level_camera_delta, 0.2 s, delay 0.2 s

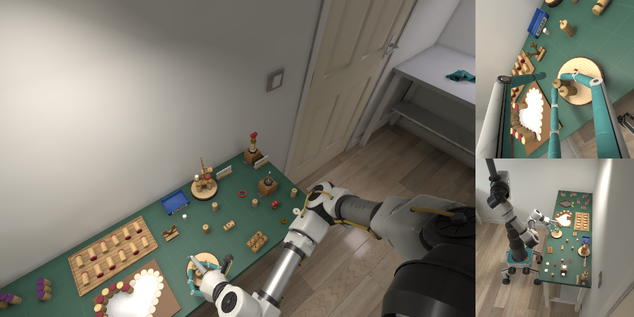R -144 873 278, -51 66 55, 45 75 -48, 33, tips 0 -28 200, 17 10 201, -17 10 201. Base. Camera 940, 0 76 65, 100 0 0

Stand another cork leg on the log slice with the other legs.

R500484500500500500507t500502500i505503499m495503499
